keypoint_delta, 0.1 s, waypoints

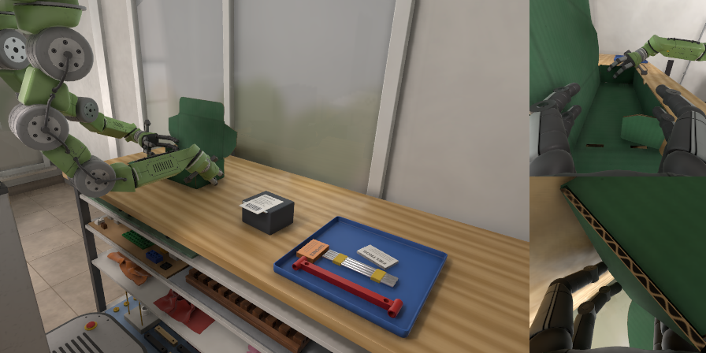R -186 466 1245, 15 50 85, -64 -61 46, 20, tips 18 -20 144, 18 16 142, -18 25 146, -18 -1 146. L -420 411 1393, 80 9 -60, -60 -4 -80, 108, tips 19 62 147, 18 -62 147, -18 -65 146, -18 63 147. Base. Camera 508, 1 36 93, 100 -3 0

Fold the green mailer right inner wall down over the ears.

R501509498483484513502501497t501510497i500495499m500479491r500524485 L501506499499504502496496492t500500500i500500500m500498499r500494501 B500500500
